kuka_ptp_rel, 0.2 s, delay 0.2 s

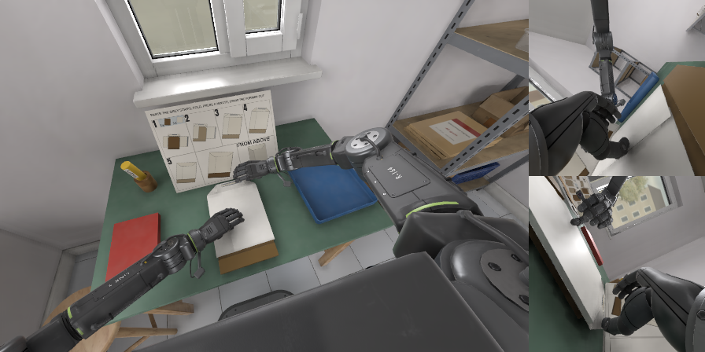R joints 70 28 -122 57 25 52 22, 555 -62 39, 32 59 -74, -21 81 55, 40, tips 12 13 104, 18 65 105, 3 66 105, -10 66 102, -23 68 92. L joints 19 43 -66 105 -23 11 45, 386 -3 41, 37 -59 -72, -14 73 -67, 34, tips 11 -19 101, 18 -65 105, 3 -66 105, -11 -66 102, -23 -68 92. Torso joints 731. Base. Camera 124 -21 633, 57 -17 -80, -28 -96 0

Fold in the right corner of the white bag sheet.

R: PTP_REL {A1 -0.02, A2 -0.04, A3 -0.01, A4 -0.09, A5 0.00, A6 0.05, A7 0.03}
R: GRIP(39.0)
R: SET_thumb({thumb_x 0.0, thumb_y 0.1, thumb_z 0.9})
L: GRIP(49.9)
